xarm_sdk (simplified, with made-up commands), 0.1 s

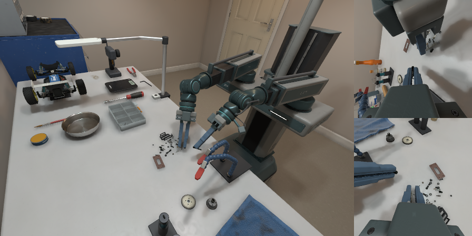R 681 51 773, 38 46 -80, 77 -63 1, 10. L 656 112 808, 75 0 -66, -62 -34 -71, 4. Camera 1006 419 1277, -49 -63 -61, -83 55 9
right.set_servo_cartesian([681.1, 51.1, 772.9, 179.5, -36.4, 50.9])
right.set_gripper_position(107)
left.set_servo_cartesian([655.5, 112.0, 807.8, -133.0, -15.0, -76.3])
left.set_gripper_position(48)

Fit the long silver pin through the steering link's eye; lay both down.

right.set_servo_cartesian([681.7, 52.4, 760.1, 179.9, -30.7, 50.2])
left.set_servo_cartesian([655.5, 112.0, 807.8, -132.9, -15.0, -76.4])
left.set_gripper_position(3)
